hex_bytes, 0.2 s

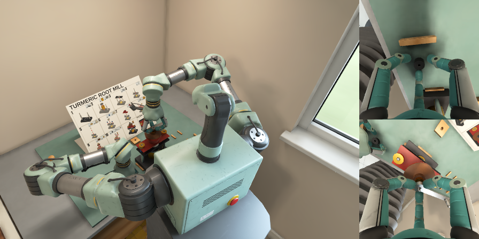R -71 768 781, 0 100 1, 63 0 78, 17, tips 0 -16 131, 15 8 131, -13 8 131. L -183 958 615, 0 100 0, -94 0 35, 40, tips 0 28 146, 25 -14 147, -24 -14 147. Base. Camera 986, 4 67 75, 100 -6 0

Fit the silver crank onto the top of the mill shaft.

8008008007C07AB8D7FCB800800800800800800800800800800800800800800800B85800800800800800800800800800800800800
